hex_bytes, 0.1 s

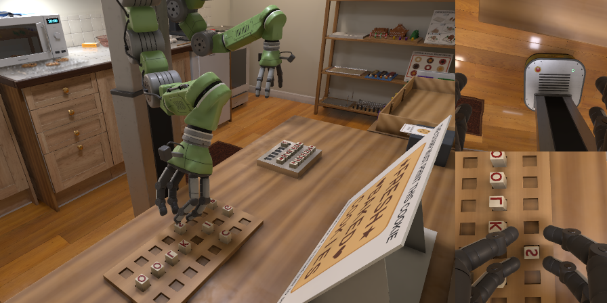R -113 421 543, -28 89 -37, -80 0 60, 25, tips 18 -20 147, 18 21 147, -18 20 146, -18 -20 147. L 158 358 1225, 0 100 0, -46 0 -89, 126, tips 18 74 147, 18 -74 147, -18 -74 147, -18 74 147. Base. Camera 486, -1 46 89, 100 2 0

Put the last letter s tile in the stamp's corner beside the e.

80C80D808800800800CE9800800800800800800800800800800800800800800800800800800000800800800800800800800800800800800800800800800
